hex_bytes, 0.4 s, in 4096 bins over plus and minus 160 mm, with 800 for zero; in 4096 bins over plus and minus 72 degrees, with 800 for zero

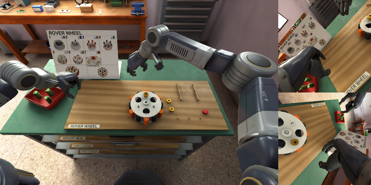R 1 463 501, 17 90 40, -95 27 -19, 38, tips 15 20 124, 24 73 125, 6 73 125, -10 40 66, -21 39 60. L -294 464 365, 0 100 0, -27 0 -96, 23, tips 15 -20 125, 15 -73 126, 7 -44 74, -10 -40 66, -21 -39 60. Base. Head 0 52. Camera 637, 0 79 61, 100 0 0

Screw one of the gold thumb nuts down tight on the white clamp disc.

9FD76F6DE7499096D09B3800800800800800800800800800800800800800800800800800800800800800C20800800800800800800800800800800800800800800800800800800800800
